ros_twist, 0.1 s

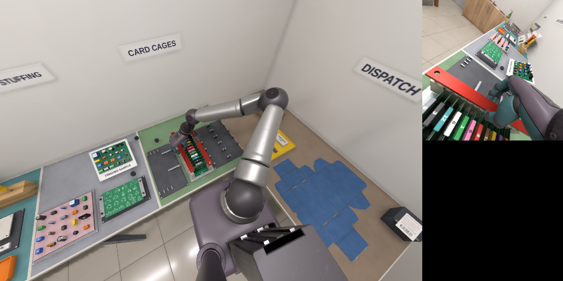R 442 158 118, 0 0 -100, -15 99 0, 20, tips 15 23 124, 24 57 126, 7 58 126, -10 42 56, -22 42 51. Base. Camera 9 129 823, 52 -19 -84, -34 -94 0

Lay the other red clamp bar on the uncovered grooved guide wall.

twist: {linear: {x: -0.004, y: 0.014, z: -0.030}, angular: {x: 0.05, y: -0.11, z: -0.09}}
gripper: {position: 0.005}
thumb: {thumb_x: 0.000, thumb_y: 0.000, thumb_z: 0.000}
index: {index_x: 0.000, index_y: 0.000, index_z: 0.000}
middle: {middle_x: 0.000, middle_y: 0.000, middle_z: 0.000}
ring: {ring_x: 0.000, ring_y: 0.000, ring_z: 0.000}
little: {little_x: 0.000, little_y: 0.000, little_z: 0.000}
cmd_vel: {linear: {x: 0.000, y: 0.000}, angular: {z: 0.00}}
